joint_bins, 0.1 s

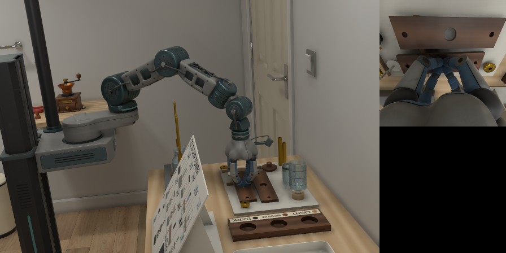R joints -9 51 59 69 0 52 100, 584 -303 40, -1 0 -100, -79 -61 0, 3, tips 0 -11 158, 12 0 158, 0 11 159, -12 0 159. Torso joints 578. Base. Camera 177 -1686 692, 16 94 -29, 98 -20 -8

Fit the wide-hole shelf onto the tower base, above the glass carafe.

127 131 126 132 128 126 126 0 128 128 128 127 128 127 128 127 127 129 128 127 128 128 128 128
